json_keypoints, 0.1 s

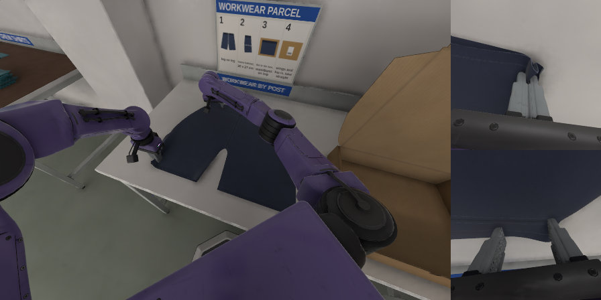R 757 -284 20, 43 -27 -86, 54 84 0, 62. L 542 75 15, 1 0 -100, 67 74 1, 4. Base. Head -26 54. Camera 114 -31 542, 53 -25 -81, -44 -90 0
{"right": {"points": [705.7, -251.2, 123.5, 734.8, -318.8, 20.2, 778.9, -249.7, 20.0]}, "left": {"points": [540.5, 75.0, 135.0, 549.6, 84.1, 15.1, 533.6, 66.6, 14.9]}, "base": [0.0, 0.0, 0.000], "head": [-0.451, 0.949]}

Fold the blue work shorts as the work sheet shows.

{"right": {"points": [706.5, -251.6, 119.8, 735.0, -318.9, 16.1, 779.1, -249.7, 15.8]}, "left": {"points": [540.4, 73.7, 130.9, 547.0, 81.3, 10.9, 533.5, 66.5, 10.9]}}
